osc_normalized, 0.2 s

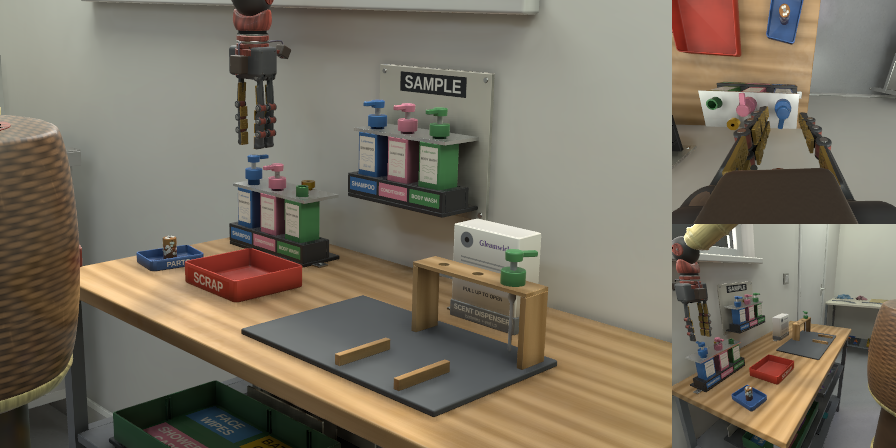R 668 486 227, 0 1 -100, -34 94 1, 48. Base. Camera -69 -1326 517, 44 87 -23, 89 -45 1

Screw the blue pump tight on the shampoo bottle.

[-0.001, -0.006, -0.139, -0.014, 0.003, 0.002, 0.27, 0.000, 0.000, 0.000]
